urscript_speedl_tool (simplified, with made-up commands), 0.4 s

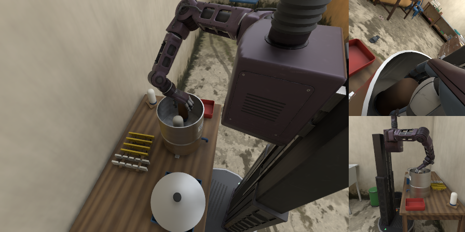R -7 588 542, 0 100 0, 99 0 -11, 56, tips 12 5 105, 18 73 106, 3 73 106, -11 74 102, -23 75 92. Base. Camera 810, -6 77 63, 100 8 0

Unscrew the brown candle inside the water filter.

speedl(in_tool([-0.001, 0.002, 0.001, 0.01, 0.00, 2.08]), a=5)
rq_move(80)
set_thumb([0.000, 0.000, 0.000])
set_index([0.000, 0.000, 0.000])
set_middle([0.000, 0.000, 0.000])
set_ring([0.000, 0.000, 0.000])
set_little([0.000, 0.000, 0.000])
set_base([0.000, 0.000, 0.000])
